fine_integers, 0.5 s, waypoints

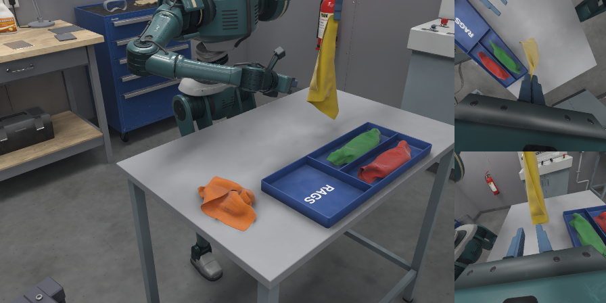R 429 -95 220, -15 94 -32, 99 14 -3, 24. L 454 88 394, 1 -1 -100, -62 78 -1, 2. Base. Camera 1201 -1049 665, -65 58 -49, 67 74 -2
42932,-9454,21960,-13348,-15052,-9179,2440,45371,8752,39417,-10360,29601,-168,189,0,0,0

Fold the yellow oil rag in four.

43056,-5865,20752,-12528,-14892,-9181,2140,45767,8708,39375,-5864,30763,-113,0,-11,-24,-1
